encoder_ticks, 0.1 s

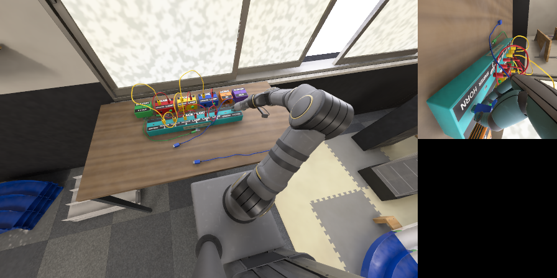R joints 61 32 34 104 45 49 -166, 508 -116 65, 62 -3 -78, 1 100 -3, 4, tips 13 27 104, 13 51 105, 6 38 53. Torso joints 467. Base. Camera 6 144 625, 52 -11 -85, -21 -98 0
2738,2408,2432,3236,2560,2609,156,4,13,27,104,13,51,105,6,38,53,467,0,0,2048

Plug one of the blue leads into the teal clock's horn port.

2693,2416,2400,3196,2509,2635,249,0,15,38,100,15,40,101,5,38,53,467,0,0,2048
